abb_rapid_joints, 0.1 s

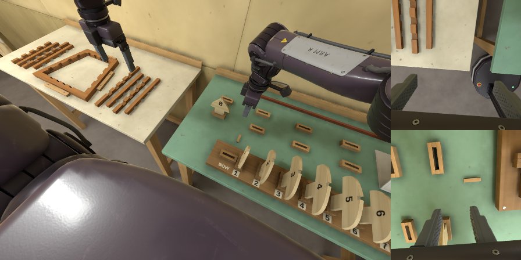R joints 103 -9 -119 52 -72 28 63, 573 43 160, 1 0 -100, -100 -1 -1, 40. L joints -5 135 -5 100 -69 42 108, 407 485 330, 0 0 -100, 0 -100 0, 110. Torso joints 809. Base. Head 28 57. Camera 117 37 646, 47 25 -85, 47 -88 0
T_ROB_R: MoveAbsJ [102.6,-9.3,-119.3,52.4,-71.5,28.3,62.7], vmax, fine, tool0;
T_ROB_R: g_MoveTo 39.7;
T_ROB_L: MoveAbsJ [-4.6,135.4,-5.3,100.0,-68.8,42.4,108.1], vmax, fine, tool0;
T_ROB_L: g_MoveTo 110.0;
Set_torso [809.2];
Set_base [0.0,0.0,0.0];
Set_head [28.2,57.4];

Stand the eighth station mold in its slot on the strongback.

T_ROB_R: MoveAbsJ [102.7,-9.0,-119.2,52.8,-71.5,28.1,62.8], vmax, fine, tool0;
T_ROB_L: MoveAbsJ [-4.5,135.5,-5.2,100.3,-68.8,42.3,108.3], vmax, fine, tool0;
Set_base [15.8,44.8,0.0];
